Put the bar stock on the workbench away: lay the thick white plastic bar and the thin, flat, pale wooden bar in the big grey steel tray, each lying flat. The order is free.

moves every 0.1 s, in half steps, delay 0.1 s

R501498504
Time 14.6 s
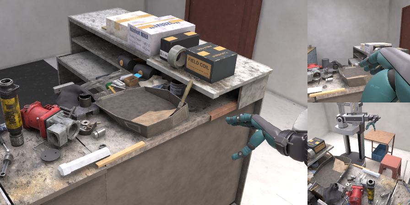C530 R559640449426562525495457590093t515490622i521603619m504605623r487605619l472601598e613623434

hold
Ri501500500r500493502l500498501
Ri502500500m501500500r500464501l501481507
Rm502500500r501441485l504457503
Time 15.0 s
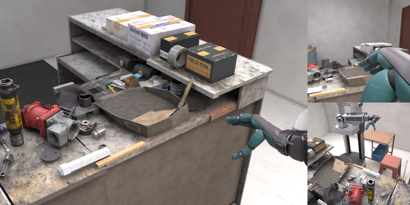C530 R559640449426562525495457590093t515490622i522603619m504605623r487602621l472600599e613623434

Ri502500500m502500500r503437465l509439482
Rr505459461l509450468
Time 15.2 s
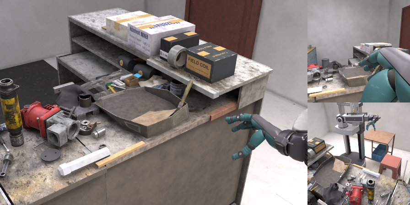C530 R559640449426562525495457590093t515490622i523603619m505605623r487560616l473573605e613623434

Rr503483470
Rr501497490l503492483
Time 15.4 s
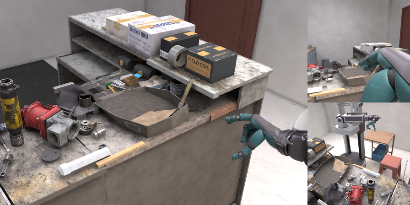C530 R559640449426562525495457590093t515490622i524603619m506605623r491534588l480537582e613623434

Rr500499497l502498494
R483504509499500496500r500499497
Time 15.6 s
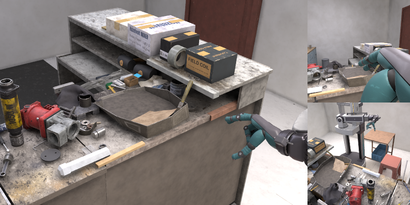C530 R559640449426562525495457590093t515490622i524603619m506605623r491532582l481533573e613623434

R457510521500498492500r500499496l501499498
R433514533502496487500t500503500i500499500m500499500
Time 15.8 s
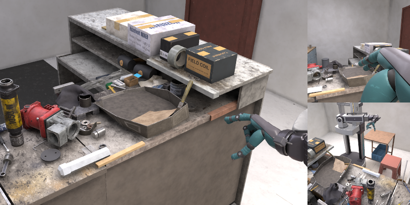C530 R556641450427564525494458590093t515490622i524603619m506605623r491532581l482533572e609623436

R416516541501494484500t500508502i500497501m500496501r500499497l500499498
R409520544499494484500t500503500m500497500r500500499l500501500
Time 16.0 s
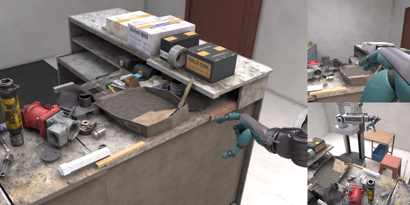C530 R548643454431568524490457590093t515491622i524603619m506605623r491532579l482532571e601623439

R405520545499494484500t500506501m500496500r500500498l501500500
R405522545499492484500t500514501i499494502m500493501r500499496l501500497
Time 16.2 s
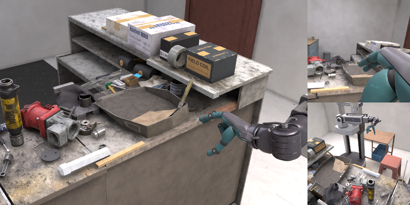C530 R537646458435572523485459590091t515495623i524601620m506602623r491531578l482532570e591623443

R405522547499490486500t500500499i499500500m500499500r500500499l500500501
R405522547500490488500t500498499i500498501m500498500
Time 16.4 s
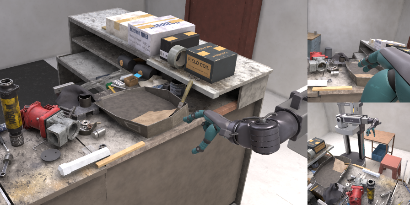C530 R527649462439576521480460589082t515502624i524598621m506598624r491531577l482532568e582624448

R405522547500490488500t500498499m500499499l500500502
R405524545500488488500t500511501i500494502m500493500r500499497l501500498
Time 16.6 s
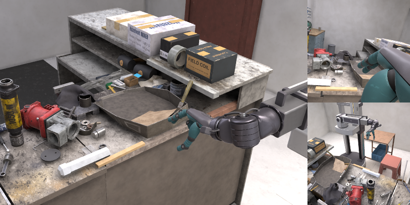C530 R516652467442580519475461589086t515498622i523598621m506599623r491531578l482532570e572624452

R405524547500488488500t500501500i500498501m500499500r500500501l500500501
R405526547498488490500r500500501
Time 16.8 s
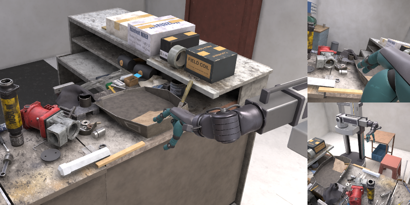C530 R506655472446582516469463587077t515504623i524595622m506595623r491531577l482532569e563625457

R407526546498486492500t500501499i500498500m500498499r500500501l500500501
R407526545498486492500t500498499m500499499l501501501
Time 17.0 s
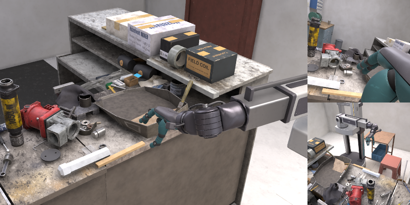C530 R495658476449585513464464586080t515501623i524595622m506596623r491531578l481532570e554627462

R407528545498486492500t500501500i500499500m501500500
R407532545499484494500t500511499i500492501m500493500r500500497l501500499
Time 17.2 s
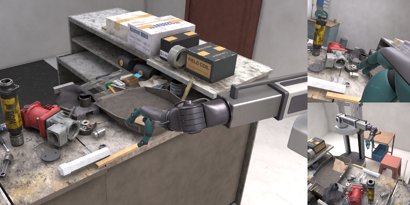C530 R485661481451587510458466584076t515503622i523593622m506594623r491531578l482532570e544628467

R409534544501484494500t500500499i500496501m500499500r500501500l500500501
R411538544501484494500t500501500m500496500r499500500
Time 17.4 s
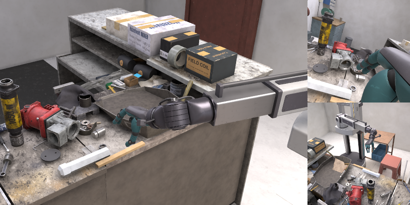C530 R475666485453588507452468582069t515507622i524590622m506592623r491531577l482532570e535631473

R410544542499484496500t500496500i500499500r500500501
R416552539499484496500t500502500i500499500m500496500
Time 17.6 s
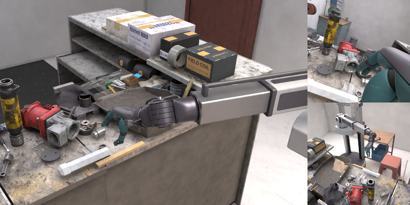C530 R465670490455589505447469579070t515505622i524589623m506591623r491532578l482532570e526634478

R421560536501484494500
R435564531501486494500t500504500i500497501m500497500r500500499l501500500
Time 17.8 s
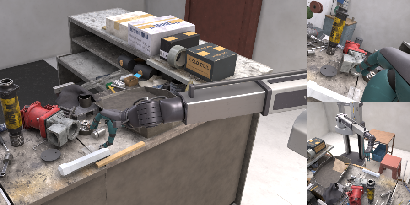C530 R456676493457590502441470575068t515506622i523588623m506589623r491532579l482532571e518639483

R449564522499488496500t500510500i500494501m500494500r500499496l501500497
R466556513499492496500t500500501i501500500m500499500r500500499l500501500
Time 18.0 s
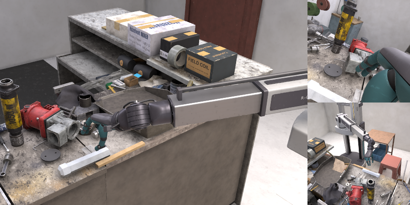C530 R449684496459591501437472572064t515508622i523587623m506587623r491532578l482532571e512645486

R481546506501494496500t500498500i500502500m500501500
R491528506
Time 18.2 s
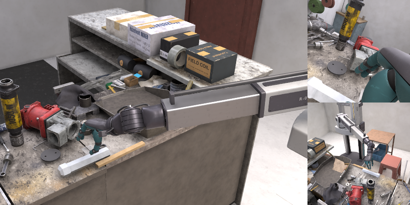C530 R446690497461592500435473570059t515511622i524585623m506585623r491531577l482532569e510649487

R497512505
Rl501500501
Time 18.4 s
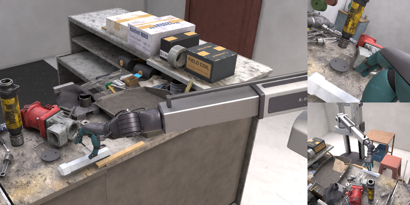C530 R445692497462592500434473570065t515508622i524587623m506587623r491532578l481533570e509650487

hold
hold
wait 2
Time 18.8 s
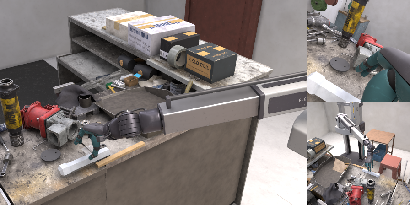C530 R445692497461592500434473570065t515507622i524587623m506587623r491532578l482532571e509650487

R501498504
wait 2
R500502502
R496518501
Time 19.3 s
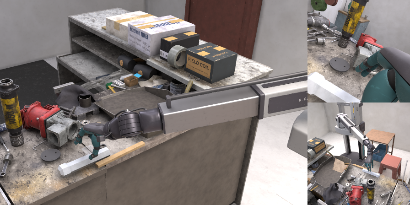C530 R445692497461592500434473570065t515507622i524587623m506587623r491532578l482532571e509650487

R492538500
R492548500
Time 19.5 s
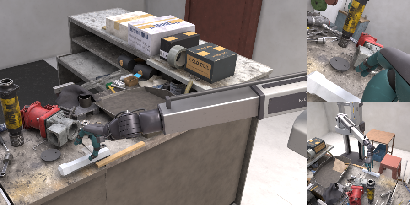C530 R444695497462592500434473570065t515507622i524587623m506587623r491532578l482532571e508654487

R492552502t500502500i500502500m500498500
R494544501t500503500i500498500m500497500
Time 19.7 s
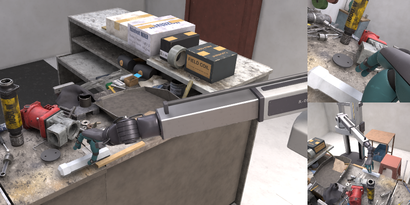C530 R444701497462592500434473570065t515507622i524587623m506587623r491532578l482532571e507659487

R496530503i500498500
R500516502i500497500
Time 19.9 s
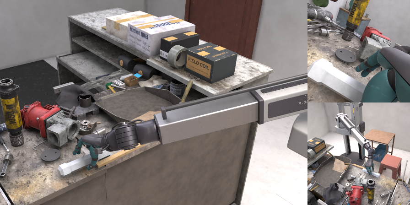C530 R443706496461592500434473570062t515509622i523587623m506585623r491532578l482532571e507662487

R500504502t500505500i500499500m500497500l501500500
Rt500512499i500496500m500493499r500499496l501499497
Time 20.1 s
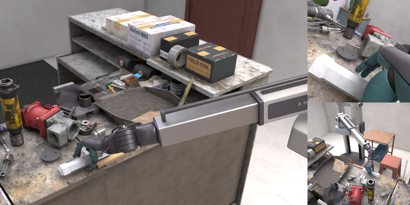C530 R443707496461592500434473570059t515511622i523585623m506585623r491532578l482532571e507663487

Rt501518497i500492500m500490498l501499496
Rt501523495i499488500m500488497r500499496l502499496
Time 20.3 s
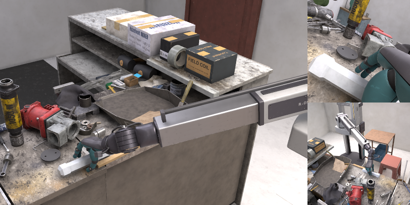C530 R443707496462592500434473570050t515517622i523584623m506581623r492531577l482532569e507663487

Rt501519495i499489500m500489498r500499496l502499496
Rt501515496i499490499m500490498r500499496l502500496
